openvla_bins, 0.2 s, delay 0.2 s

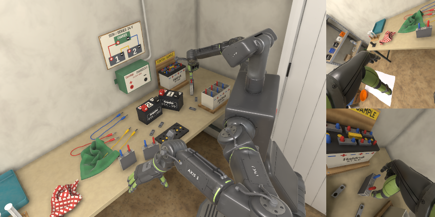R 204 -247 1724, 11 78 61, 15 -62 77, 47, tips 15 4 125, 15 89 126, 6 43 74, -10 40 66, -21 40 59. L -49 272 860, 11 79 60, 99 -1 -16, 96, tips 15 12 123, 21 -106 124, 4 -106 125, -13 -107 122, -28 -104 102. Base. Camera 1040, -10 -78 -61

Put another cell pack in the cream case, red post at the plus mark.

129 131 130 128 128 128 110 128 128 128 128 127 128 128 128 128 128 128 128 128 127 128 128 128 128 128 128 128 255 128 128 128 128 128 128 128 128 128 128 128 128 128 128 128 128 128 128
